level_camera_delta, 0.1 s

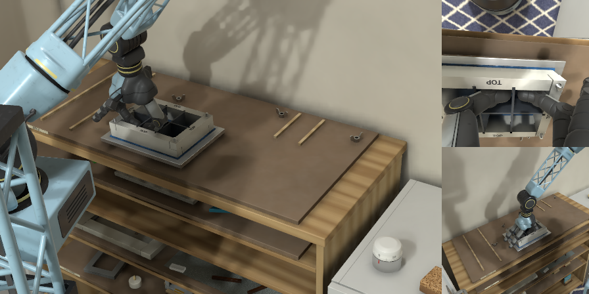R -261 959 1597, 2 99 11, -83 -4 56, 11, tips 0 -20 157, 30 125 157, 0 14 159, -30 125 157. Camera 1010, -3 54 84, 100 6 0

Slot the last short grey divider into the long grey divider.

R501498499501500501516t500492504i500500500m500509503r500500500
